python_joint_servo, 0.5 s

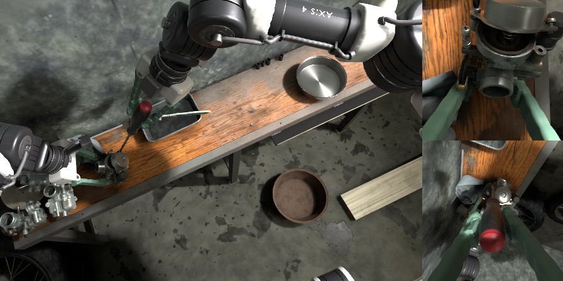R joints 151 -2 -88 60 -64 20 43, 758 148 239, 9 55 -83, -87 -36 -34, 26. L joints 146 34 -118 64 -64 36 -158, 763 322 27, -8 -34 -94, -98 22 0, 42. Torso joints 41. Camera 421 102 805, 35 -11 -93, -42 -91 -5
right.servo_j([2.633, -0.030, -1.536, 1.039, -1.120, 0.345, 0.746])
right.gripper.move(0.026)
left.servo_j([2.549, 0.588, -2.067, 1.120, -1.112, 0.620, -2.754])
left.gripper.move(0.042)
torso.move(0.041)

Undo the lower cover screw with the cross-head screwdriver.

right.servo_j([2.751, -0.024, -1.792, 1.127, -0.868, 0.494, -0.126])
right.gripper.move(0.000)
left.servo_j([2.543, 0.587, -2.069, 1.114, -1.109, 0.627, -2.759])
left.gripper.move(0.033)
torso.move(0.040)
